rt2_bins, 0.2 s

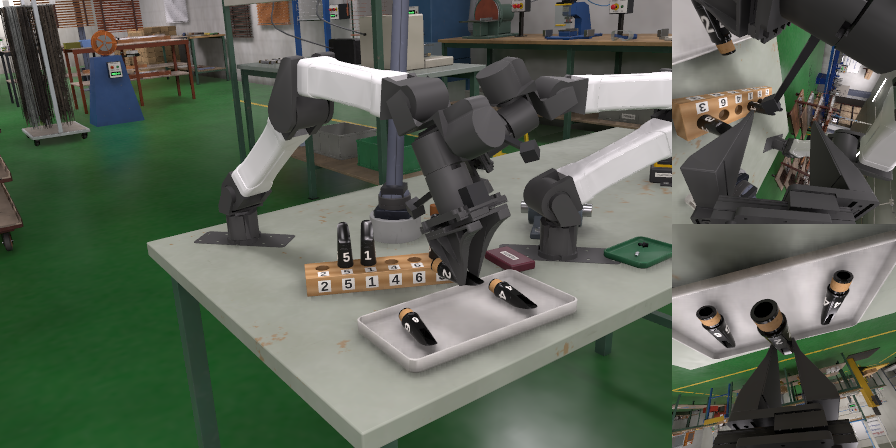R 333 171 71, 24 39 -89, -73 67 10, 21. L 218 116 176, 48 -76 -44, 8 -46 88, 75. Camera 1154 256 436, -90 -29 -33, -29 95 -7

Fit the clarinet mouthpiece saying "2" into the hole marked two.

0 119 111 151 139 141 113 188 128 128 128 128 128 128 0
